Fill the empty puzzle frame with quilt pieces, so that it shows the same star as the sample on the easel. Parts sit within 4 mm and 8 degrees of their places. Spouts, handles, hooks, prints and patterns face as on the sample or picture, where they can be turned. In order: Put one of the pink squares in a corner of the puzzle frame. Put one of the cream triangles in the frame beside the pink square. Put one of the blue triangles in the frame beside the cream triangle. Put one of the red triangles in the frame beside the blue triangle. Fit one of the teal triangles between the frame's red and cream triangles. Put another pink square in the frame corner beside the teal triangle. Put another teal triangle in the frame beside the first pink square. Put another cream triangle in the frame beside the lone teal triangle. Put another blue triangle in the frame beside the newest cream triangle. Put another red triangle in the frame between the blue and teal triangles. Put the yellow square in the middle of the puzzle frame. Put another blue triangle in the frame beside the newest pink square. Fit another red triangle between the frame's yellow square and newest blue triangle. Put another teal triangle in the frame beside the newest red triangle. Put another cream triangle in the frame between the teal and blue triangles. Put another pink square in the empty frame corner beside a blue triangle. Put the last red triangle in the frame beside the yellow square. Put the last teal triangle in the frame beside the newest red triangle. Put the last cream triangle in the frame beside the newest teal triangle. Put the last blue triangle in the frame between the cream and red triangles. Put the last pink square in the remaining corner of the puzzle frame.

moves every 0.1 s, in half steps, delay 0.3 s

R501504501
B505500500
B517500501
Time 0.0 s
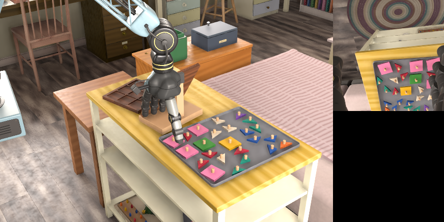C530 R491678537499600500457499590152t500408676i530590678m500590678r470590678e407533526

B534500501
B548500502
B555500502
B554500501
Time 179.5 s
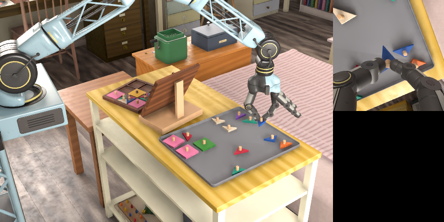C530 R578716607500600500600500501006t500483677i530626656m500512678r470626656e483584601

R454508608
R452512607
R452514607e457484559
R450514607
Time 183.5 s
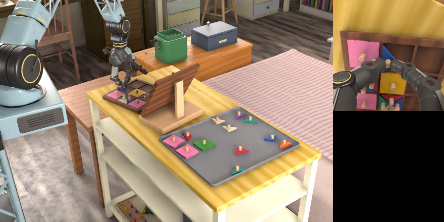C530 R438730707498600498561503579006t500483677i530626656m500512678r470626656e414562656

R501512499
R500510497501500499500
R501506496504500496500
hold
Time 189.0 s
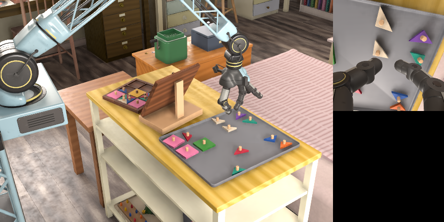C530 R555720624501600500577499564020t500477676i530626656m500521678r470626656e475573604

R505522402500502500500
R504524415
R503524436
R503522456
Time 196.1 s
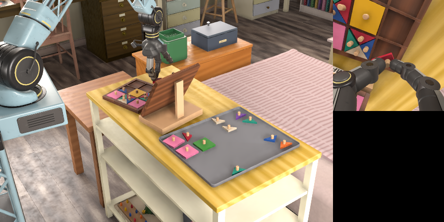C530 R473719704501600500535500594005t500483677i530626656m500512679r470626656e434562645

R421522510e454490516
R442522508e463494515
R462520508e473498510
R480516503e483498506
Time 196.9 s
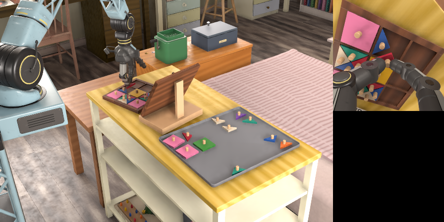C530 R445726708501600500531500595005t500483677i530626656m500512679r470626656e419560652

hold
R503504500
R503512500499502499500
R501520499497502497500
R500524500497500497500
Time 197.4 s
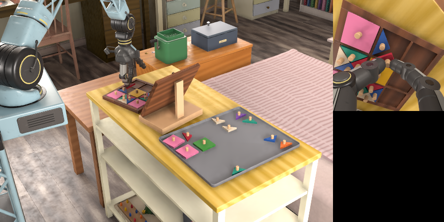C530 R445726708500600500530500595005t500483677i530626656m500512679r470626656e420560653

R501522501497500497500
R501518501
R501518501
R503514500
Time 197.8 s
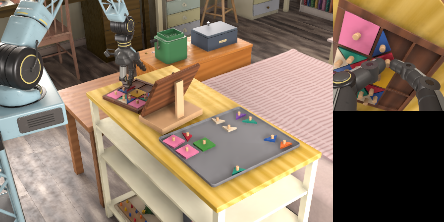C530 R445730708501600498531501595005t500483677i530626656m500512679r470626656e418562655

R503512500
R503508500504500501500
R503506497504500504500
hold
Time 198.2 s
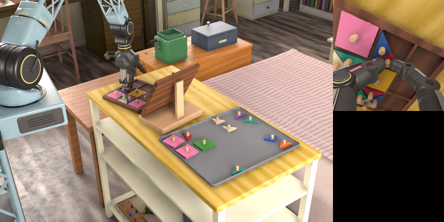C530 R445732708502600498531502595005t500483677i530626656m500512679r470626656e418565657

hold
hold
R503504500t500487499m500508500
Rt500489498m500507499
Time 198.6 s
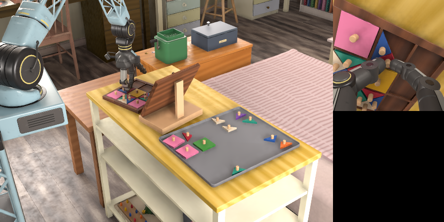C530 R445733707500600500531500595005t500483677i530626656m500512679r470626656e421565656

Rt500490497m500507499
Rt500495500m500506500
Rt500501501m500503500
Rt500504501m500501500
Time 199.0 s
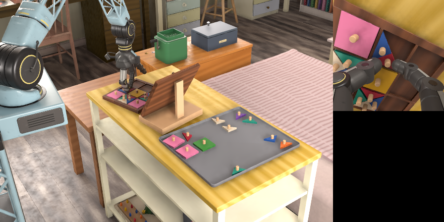C530 R445733707500600500531500595019t500475675i530626656m500517678r470626656e421565656

hold
hold
hold
hold
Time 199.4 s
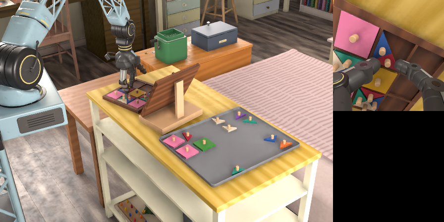C530 R445733707500600500531500595022t500475676i530626656m500520678r470626656e421565656

R503500500
R503494500
R501482501
R503470500
R513466498
R528466497
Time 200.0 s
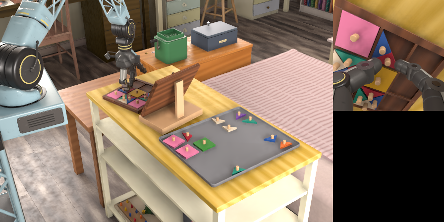C530 R445732707500600500531500595021t500477675i530626656m500520678r470626656e421564655

R552468495
R576468493500502500500
R599470490500506500500
R610474490500508500500
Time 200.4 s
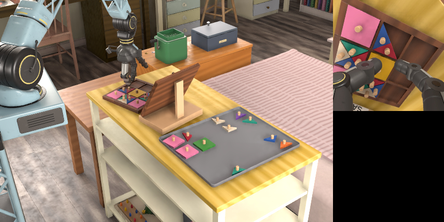C530 R449724707500600500531500595021t500477675i530626656m500520678r470626656e420560652

R614482488500512500500
R616486487500514500500
R616492487500516500500
R617496488500518500500
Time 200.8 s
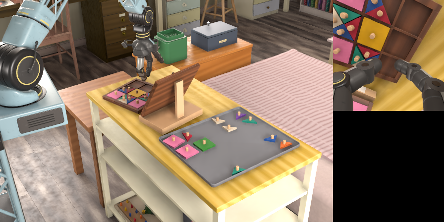C530 R469718705500600500535500594021t500477675i530626656m500520678r470626656e429559646

R619502487500518500500
R616504484500518500500
R614508480501520499500
R613512475501520499500
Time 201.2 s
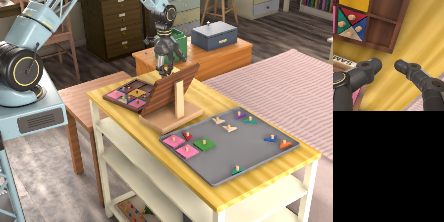C530 R493715702500600500546500589021t500477675i530626656m500520678r470626656e440564643

R613514464500520500500
R610516456500520500500
R599516443501520499500
R591514432501518499500
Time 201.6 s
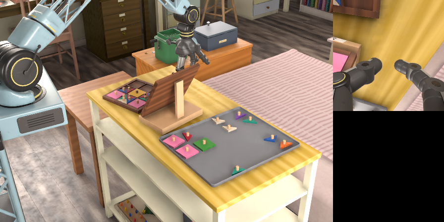C530 R516717698500600500558500581021t500477675i530626656m500520678r470626656e451572640

R581512417501518499500
R571510407500518500500
R558508400500516500500
R551506396500514500500
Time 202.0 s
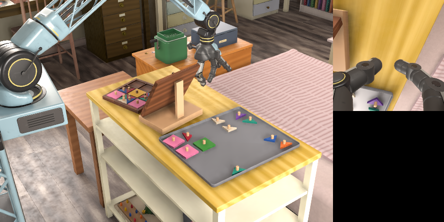C530 R536719685499600500569500572021t500477675i530626656m500520678r470626656e461580635

R541504392499512499500
R533502391499508499500
R526500389500504500500
R521500386
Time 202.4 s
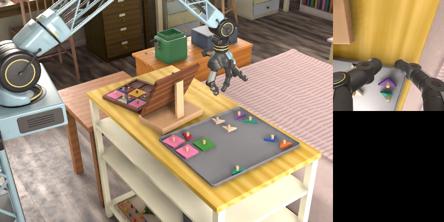C530 R547720664500600500577500564021t500477675i530626656m500520678r470626656e469580625

R514500385e500460442
R509500387
R502500385
R501504381
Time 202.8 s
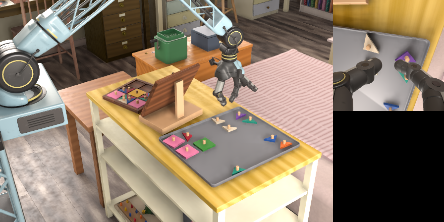C530 R552720640500600500579500562021t500477675i530626656m500520678r470626656e473575613

R499506383
R498510387
R498512387
R499512385
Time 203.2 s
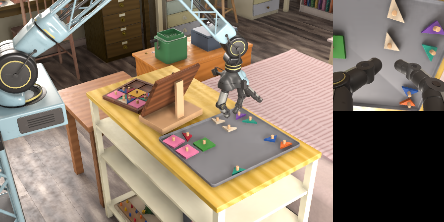C530 R553719616500600501579500562021t500477675i530626656m500520678r470626656e474570601

R498514384
R499516385
R498518387
R498520390
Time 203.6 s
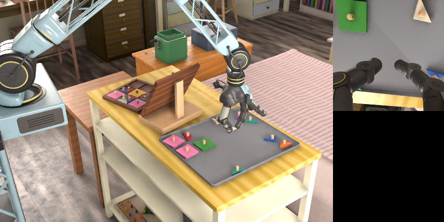C530 R552721592500600501579500562021t500477675i530626656m500520678r470626656e476567587

R498522401
R500522417
R500522439
R501522459
